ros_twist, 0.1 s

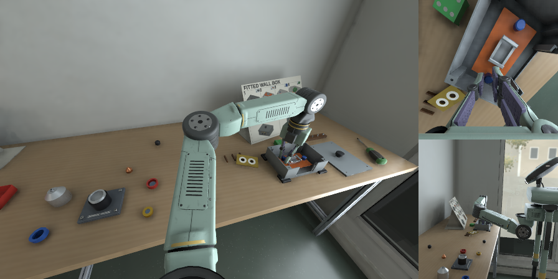R 588 -451 57, 0 0 -100, -87 -49 0, 16. Base. Head -16 37. Camera 240 -23 490, 77 -21 -61, -27 -96 0

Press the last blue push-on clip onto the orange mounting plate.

twist: {linear: {x: 0.001, y: 0.001, z: -0.004}, angular: {x: 0.00, y: 0.00, z: 0.00}}
gripper: {position: 0.000}
cmd_vel: {linear: {x: 0.000, y: 0.000}, angular: {z: 0.00}}
head: {pan: 0.00, tilt: 0.00}
